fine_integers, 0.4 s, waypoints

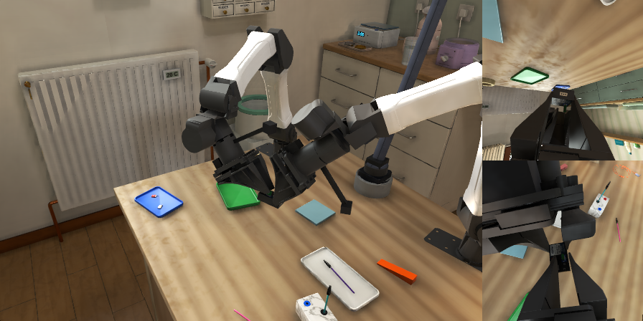R 365 -60 140, -9 64 -76, 92 35 19, 22. L 350 -31 115, 36 -63 -69, 93 33 18, 34. Camera 856 426 617, -56 -66 -51, -76 65 0
36548,-5959,14012,-13971,-21830,-7206,2217,34960,-3062,11534,14354,18800,-3906,3416

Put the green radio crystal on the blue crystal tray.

36550,-5806,13813,-13985,-21827,-7190,0,34960,-3062,11537,14354,18799,-3906,2428
